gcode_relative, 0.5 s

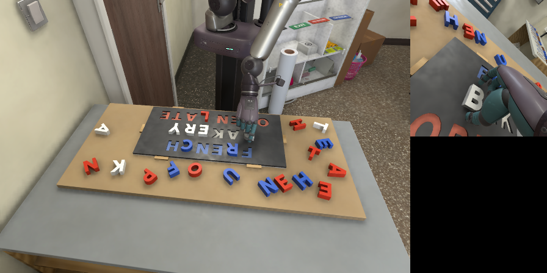R 394 301 48, 0 0 -100, 92 39 0, 44, tips 15 6 124, 15 87 126, 7 43 67, -10 40 59, -22 41 53. Base. Camera 1029 491 682, -60 -36 -71, -50 86 -2

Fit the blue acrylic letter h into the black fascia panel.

G91 G1 X25.4 Y48.8 Z20.7 A-0.1 B0.1 C7.3 S43.6
M100 (thumb) 0.0 1.2 0.1
M100 (index) 0.0 -1.3 0.1
M100 (middle) 0.0 -0.1 4.1
M100 (ring) 0.1 0.2 3.0
M100 (little) 0.8 -0.8 4.2
